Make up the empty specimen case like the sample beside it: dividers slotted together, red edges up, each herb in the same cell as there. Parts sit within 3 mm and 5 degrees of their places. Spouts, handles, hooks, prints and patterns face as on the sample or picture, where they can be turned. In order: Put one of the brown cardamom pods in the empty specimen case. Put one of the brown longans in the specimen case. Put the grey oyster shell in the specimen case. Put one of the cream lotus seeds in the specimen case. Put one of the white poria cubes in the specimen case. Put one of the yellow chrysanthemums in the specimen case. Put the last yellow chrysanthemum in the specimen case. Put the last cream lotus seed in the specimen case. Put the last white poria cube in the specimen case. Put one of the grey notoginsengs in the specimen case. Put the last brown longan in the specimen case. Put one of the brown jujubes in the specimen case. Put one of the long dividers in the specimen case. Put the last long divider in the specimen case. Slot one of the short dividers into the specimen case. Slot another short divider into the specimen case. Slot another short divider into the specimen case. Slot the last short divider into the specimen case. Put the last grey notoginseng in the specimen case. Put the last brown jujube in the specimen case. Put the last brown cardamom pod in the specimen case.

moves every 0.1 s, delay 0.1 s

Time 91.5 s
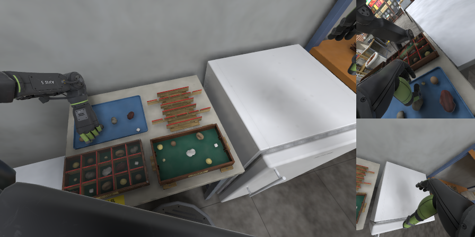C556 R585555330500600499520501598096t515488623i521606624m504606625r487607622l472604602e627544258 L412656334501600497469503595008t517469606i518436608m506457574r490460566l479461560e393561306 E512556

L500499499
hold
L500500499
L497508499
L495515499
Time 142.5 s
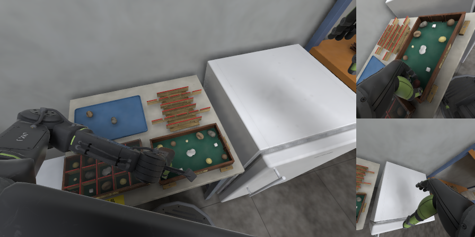C556 R585555330500600499520501598096t515488623i521606624m504606625r487607622l472604602e627544258 L490656299495598480476480405013t515475625i515436625m507456571r490460563l479461556e412593306 E512556

L500479499i500498500
L499477500m499500502r500500502l500500502
L499482499
L499491499
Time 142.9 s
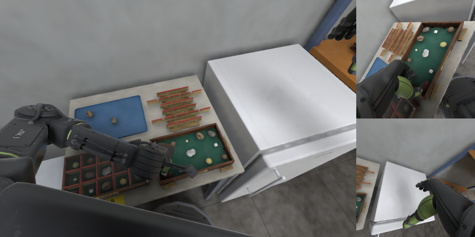C556 R585555330500600499520501598096t515488623i521606624m504606625r487607622l472604602e627544258 L490647299495598480476480405013t515473625i516434625m507456573r490460565l478461559e412591307 E512556

Lm500500501
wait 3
Li499499500
Lt500504501i500494501m500500504
Lt499516502i500481502m499495522
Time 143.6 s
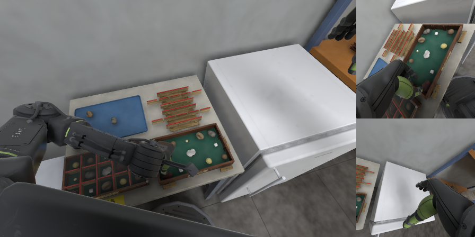C556 R585555330500600499520501598096t515488623i521606624m504606625r487607622l472604602e627544258 L490645299495598480476480405013t515473625i515433625m506456574r490460566l478461559e412591308 E512556

Lt500529500i503473501m498472543
Lt500530498i505470498m499449543
Lt500524497i506480497m501445525
Li506489497m502468506
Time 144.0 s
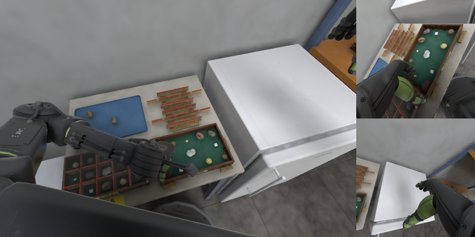C556 R585555330500600499520501598096t515488623i521606624m504606625r487607622l472604602e627544258 L490645299495598480476480405079t515503625i519400626m504419623r490460566l478461559e412591308 E512556

Lm502485500
Li502497499
hold
hold
hold
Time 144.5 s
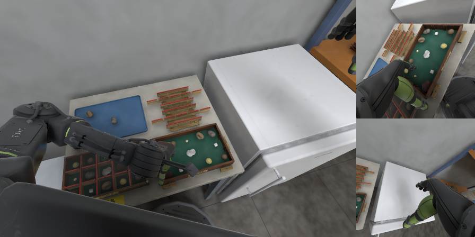C556 R585555330500600499520501598096t515488623i521606624m504606625r487607622l472604602e627544258 L490645299495598480476480405096t515512623i524396625m507394625r490460566l478461559e412591308 E512556

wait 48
L502498511501497500500t500486502i500510501m500509500e502495505
L505497525502494500500t500483502i500512501m500512500e505493507
L508497536504491499500t500486501i500511500m500511500e507494508
L510498543505490499500t500490500i500509500m500512500e510495508
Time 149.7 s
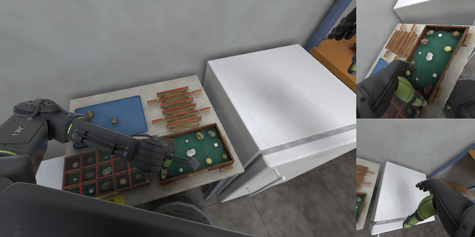C556 R585555330500600499520501598096t515488623i521606624m504606625r487607622l472604602e627544258 L491645304496598481480481404082t515501625i524405626m507402625r490460566l478461559e413589310 E512556

L510499546505489500500t500491500i500510500m500512500e513496509
L509499547505488500500t500489500i500510500m500512500
L510500546505488500500t500490500i500509500m500512500
L510501546505489500500t500491500i500511500m500512500
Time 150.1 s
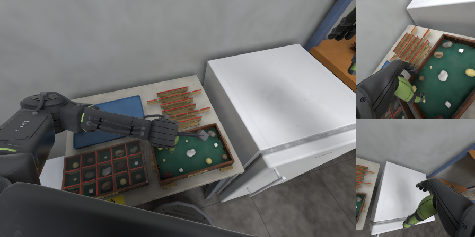C556 R585555330500600499520501598096t515488623i521606624m504606625r487607622l472604602e627544258 L496645324499599487496487401056t515488625i524417626m507417626r490460566l478461559e418587313 E512556

L510502546505489500500t500491500i500511500m500506500e520498508
L509503546505488500500t500497500i500507500m500506500e522498508
L509504545505489500500t500496500e523499507
L509504543505489500500t501495499i500503499m500504499e524500506
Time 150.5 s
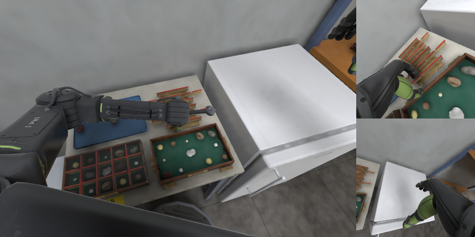C556 R585555330500600499520501598096t515488623i521606624m504606625r487607622l472604602e627544258 L501646345500600494513494401034t515478625i524430626m507428626r490460566l478461559e427587316 E512556

L508503536505491500500t500498500i500501500m500501500
L505503525504493500500
L502501513t500501500i500499500
hold
